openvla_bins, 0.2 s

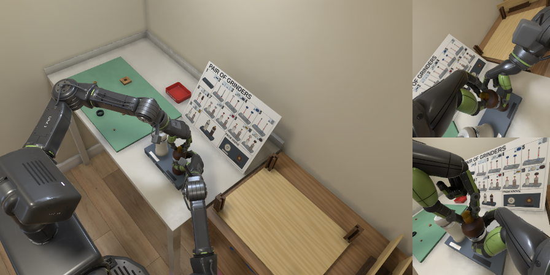R -101 88 1214, -66 -8 74, 65 -56 52, 41, tips 16 17 124, 24 73 125, 6 74 125, -10 43 56, -22 42 51. L -99 39 1159, -8 63 77, -98 9 -18, 11, tips 13 -32 124, 24 -60 126, 6 -56 124, -10 -40 61, -21 -39 55. Base. Camera 1113, 7 -63 -78

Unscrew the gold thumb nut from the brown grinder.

128 128 128 128 128 128 71 128 128 128 128 128 128 128 128 128 128 128 128 128 128 128 128 128 128 133 80 68 0 129 128 129 128 129 127 128 128 128 128 128 127 128 128 127 128 128 128
